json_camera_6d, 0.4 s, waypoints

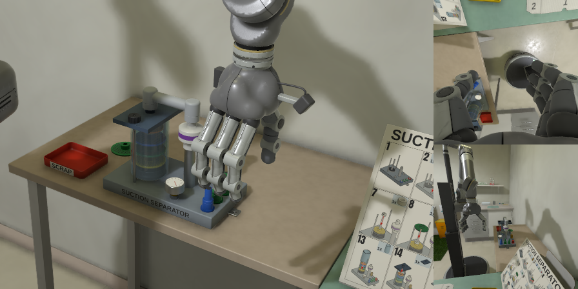R 43 36 976, -5 88 46, -62 34 -71, 109, tips 0 -71 176, 30 61 178, 0 61 178, -30 61 178. Base. Camera 782, 6 -88 -47
{"arm": {"position": [0.043, 0.036, 0.976], "rotation": [0.786, 0.322, -0.528, -0.617, 0.338, -0.711], "gripper": 0.109, "thumb": [0.000, -0.071, 0.176], "index": [0.030, 0.061, 0.178], "middle": [0.000, 0.061, 0.178], "ring": [-0.030, 0.061, 0.178]}, "base": [0.000, 0.000, 0.000]}

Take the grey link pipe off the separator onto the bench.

{"arm": {"position": [0.008, -0.016, 1.044], "rotation": [0.997, 0.023, 0.075, 0.055, 0.473, -0.879], "gripper": 0.077, "thumb": [0.000, -0.057, 0.176], "index": [0.030, 0.041, 0.178], "middle": [0.000, 0.041, 0.178], "ring": [-0.030, 0.041, 0.178]}, "base": [0.000, 0.000, 0.000]}
